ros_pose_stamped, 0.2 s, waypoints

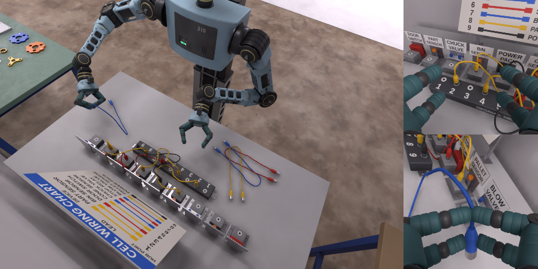R 512 -278 146, 56 64 -53, 83 -39 40, 0, tips 19 -5 107, 19 6 107, -19 13 108, -19 -12 107. L 428 203 183, 88 31 -35, 33 -94 0, 64, tips 19 40 123, 19 -40 123, -19 -40 124, -19 40 124. Base. Camera 807 419 930, -49 -24 -84, -52 85 6
right_pose: {position: {x: 0.5121, y: -0.2785, z: 0.1460}, orientation: {x: -0.684, y: -0.543, z: -0.478, w: 0.091}}
right_gripper: {position: 0.0000}
right_thumb: {thumb_x: 0.0186, thumb_y: -0.0053, thumb_z: 0.1067}
right_index: {index_x: 0.0186, index_y: 0.0063, index_z: 0.1070}
right_middle: {middle_x: -0.0186, middle_y: 0.0125, middle_z: 0.1077}
right_ring: {ring_x: -0.0186, ring_y: -0.0117, ring_z: 0.1074}
left_pose: {position: {x: 0.4277, y: 0.2027, z: 0.1833}, orientation: {x: -0.809, y: -0.140, z: -0.563, w: 0.096}}
left_gripper: {position: 0.0638}
left_thumb: {thumb_x: 0.0186, thumb_y: 0.0400, thumb_z: 0.1231}
left_index: {index_x: 0.0186, index_y: -0.0400, index_z: 0.1235}
left_middle: {middle_x: -0.0186, middle_y: -0.0399, middle_z: 0.1236}
left_ring: {ring_x: -0.0186, ring_y: 0.0398, ring_z: 0.1238}
base: {forward: 0.0000, left: 0.0000, turn_left: 0.000}

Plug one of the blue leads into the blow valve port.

right_pose: {position: {x: 0.5456, y: -0.2575, z: 0.1784}, orientation: {x: -0.714, y: -0.323, z: -0.614, w: 0.092}}
right_gripper: {position: 0.0005}
right_thumb: {thumb_x: 0.0186, thumb_y: 0.0026, thumb_z: 0.1002}
right_index: {index_x: 0.0186, index_y: -0.0062, index_z: 0.0956}
right_middle: {middle_x: -0.0186, middle_y: -0.0022, middle_z: 0.0962}
right_ring: {ring_x: -0.0186, ring_y: 0.0025, ring_z: 0.0961}
left_pose: {position: {x: 0.4276, y: 0.2031, z: 0.1832}, orientation: {x: -0.810, y: -0.136, z: -0.562, w: 0.094}}
left_gripper: {position: 0.0637}
left_thumb: {thumb_x: 0.0186, thumb_y: 0.0399, thumb_z: 0.1231}
left_index: {index_x: 0.0186, index_y: -0.0401, index_z: 0.1235}
left_middle: {middle_x: -0.0186, middle_y: -0.0395, middle_z: 0.1232}
left_ring: {ring_x: -0.0186, ring_y: 0.0395, ring_z: 0.1234}
base: {forward: 0.0001, left: 0.0005, turn_left: 0.001}
